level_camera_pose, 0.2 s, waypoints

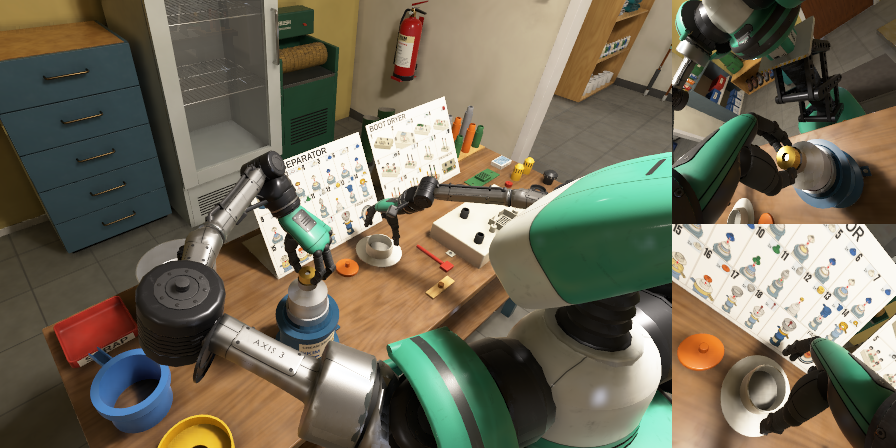R 179 774 904, 0 100 0, -66 0 75, 96, tips 15 -9 124, 24 102 125, 7 102 125, -10 40 66, -22 39 59. L -24 597 563, 0 100 1, -87 0 49, 27, tips 14 -26 124, 23 -68 125, 6 -69 124, -10 -42 56, -22 -42 51. Camera 1586, 4 64 77, 100 -6 0
R545694476500600500434500575096t500500500i500500500m500500500r500500500l500500500 L494649391500600501413500549027t500500500i500500500m500500500r500500500l500500500

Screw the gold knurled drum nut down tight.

R545693476500600500434500575095m500500499r500500499l501500499 L494649391500600500433500575013t501492498i499506499m500502499r501501501l501501501
